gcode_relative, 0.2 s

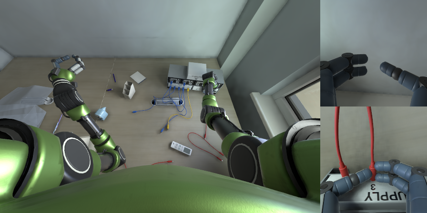R 676 -433 782, 13 -2 -99, 10 99 -1, 3, tips 0 -11 128, 12 10 130, -12 9 130. L 554 421 1254, 99 -10 13, 8 99 11, 20, tips 0 19 129, 12 -18 130, -12 -18 130. Base. Head 0 62. Camera 99 -1 1595, 47 0 -88, 0 -100 0

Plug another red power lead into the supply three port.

T1 G91 G1 X0.0 Y0.0 Z0.0 A0.0 B0.0 C0.0 S0.0
T2 G91 G1 X-0.6 Y0.0 Z0.2
